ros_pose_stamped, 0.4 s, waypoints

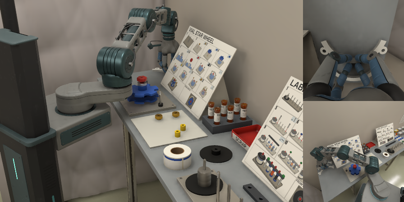R 689 66 24, 0 0 -100, 96 28 0, 18, tips 0 -18 157, 19 0 157, 0 19 158, -19 0 158. Base. Camera -757 -1177 687, 66 63 -40, 68 -73 -4
pose: {position: {x: 0.6892, y: 0.0659, z: 0.0241}, orientation: {x: 0.600, y: 0.800, z: 0.002, w: 0.000}}
gripper: {position: 0.0180}
thumb: {thumb_x: 0.0000, thumb_y: -0.0181, thumb_z: 0.1573}
index: {index_x: 0.0191, index_y: 0.0000, index_z: 0.1572}
middle: {middle_x: 0.0000, middle_y: 0.0189, middle_z: 0.1575}
ring: {ring_x: -0.0190, ring_y: 0.0000, ring_z: 0.1577}
base: {forward: 0.0000, left: 0.0000, turn_left: 0.000}

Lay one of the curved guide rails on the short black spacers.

pose: {position: {x: 0.6872, y: 0.0671, z: 0.0337}, orientation: {x: 0.600, y: 0.800, z: 0.001, w: 0.000}}
gripper: {position: 0.0000}
thumb: {thumb_x: 0.0000, thumb_y: -0.0093, thumb_z: 0.1535}
index: {index_x: 0.0049, index_y: 0.0000, index_z: 0.1509}
middle: {middle_x: 0.0000, middle_y: 0.0049, middle_z: 0.1511}
ring: {ring_x: -0.0045, ring_y: 0.0000, ring_z: 0.1512}
